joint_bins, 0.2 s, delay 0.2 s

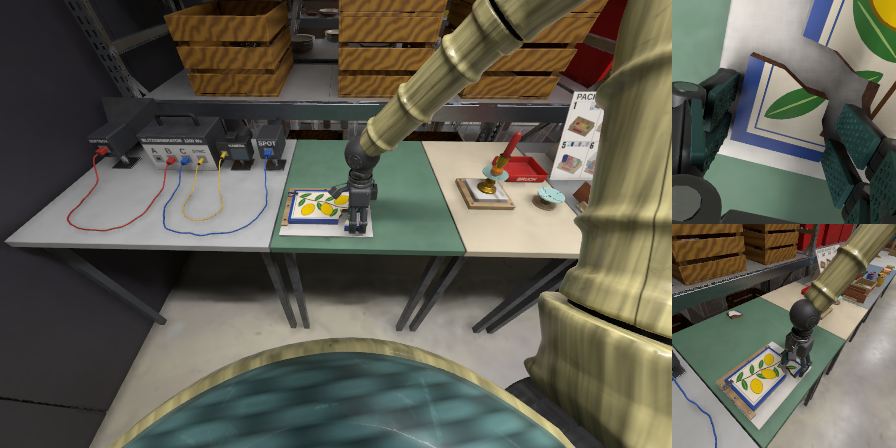R joints 140 17 22 120 -50 -36 -30, 628 -148 28, 0 0 -100, 99 -16 0, 73. Torso joints 529. Camera 129 -12 576, 66 -9 -74, -14 -99 0

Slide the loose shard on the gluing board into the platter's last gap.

143 110 115 144 107 160 155 166 129
